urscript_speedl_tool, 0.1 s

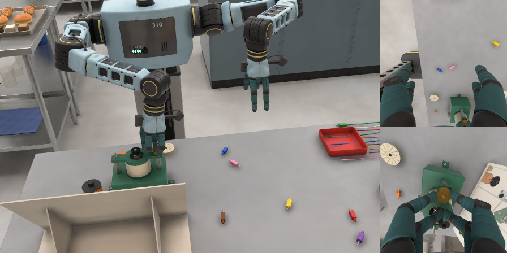R -163 735 944, -17 98 -6, 32 0 -95, 20, tips 18 -18 130, 19 18 130, -19 5 126, -19 -6 126. L 169 649 1085, 0 100 0, 8 0 -100, 112, tips 19 66 131, 19 -66 131, -19 -66 131, -19 66 131. Base. Camera 885, -3 57 82, 100 6 0

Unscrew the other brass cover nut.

speedl(in_tool([-0.006, -0.026, -0.045, 0.33, 0.03, 1.68]), a=5) # right
rq_move(205) # right
set_thumb([0.000, -0.043, 0.010]) # right
set_index([0.000, 0.062, 0.015]) # right
set_middle([0.000, 0.037, 0.012]) # right
set_ring([0.000, -0.042, 0.012]) # right
speedl(in_tool([0.000, 0.000, 0.000, 0.00, 0.00, 0.00]), a=5) # left
rq_move(0) # left
set_thumb([0.000, 0.000, 0.000]) # left
set_index([0.000, 0.000, 0.000]) # left
set_middle([0.000, 0.000, 0.000]) # left
set_ring([0.000, 0.000, 0.000]) # left
set_base([0.000, 0.000, 0.00])
